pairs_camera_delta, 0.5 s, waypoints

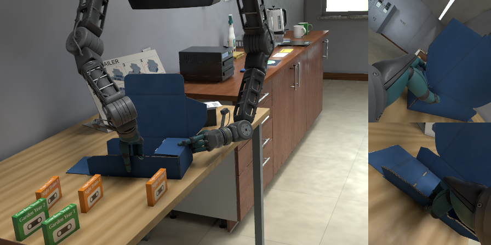R -172 143 1560, 4 99 16, 16 -16 97, 0, tips 16 34 122, 20 46 124, 4 45 122, -11 45 120. L -5 68 1616, -97 21 8, 6 -9 99, 50, tips 15 -2 124, 18 -90 126, 6 -43 73, -10 -40 66. Base. Camera 644, -7 -95 -31

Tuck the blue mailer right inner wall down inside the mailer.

R: position x=+1 y=-6 z=+1 rotation rx=+0.0 ry=-0.1 rz=-0.1 thumb thumb_x=+0 thumb_y=-4 thumb_z=+0 index index_x=+0 index_y=+3 index_z=+1 middle middle_x=-1 middle_y=+3 middle_z=+0 ring ring_x=+0 ring_y=+4 ring_z=+0 | L: position x=+2 y=+3 z=+0 rotation rx=+0.7 ry=-0.4 rz=-0.4 grip=-3 thumb thumb_x=+0 thumb_y=-4 thumb_z=+0 index index_x=-6 index_y=-2 index_z=-1 middle middle_x=+0 middle_y=+0 middle_z=+2 ring ring_x=+0 ring_y=+0 ring_z=+0 | base forward=+0 left=+0 turn_left=+0.0
